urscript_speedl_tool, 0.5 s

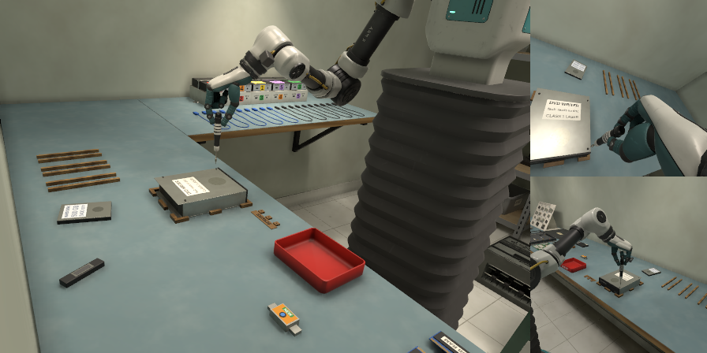R -92 255 921, -8 100 -5, -99 -8 -6, 3, tips 18 34 124, 15 62 125, 7 44 66, -9 41 58, -20 39 54. Base. Camera 1226, 4 40 92, 100 -9 0

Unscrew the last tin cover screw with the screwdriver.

speedl(in_tool([0.009, -0.006, -0.002, -0.05, -0.14, 1.79]), a=5)
rq_move(255)
set_thumb([0.000, 0.000, 0.000])
set_index([0.000, 0.000, 0.000])
set_middle([0.000, 0.000, 0.000])
set_ring([0.000, 0.000, 0.000])
set_little([0.000, 0.000, 0.000])
set_base([0.000, 0.000, 0.000])
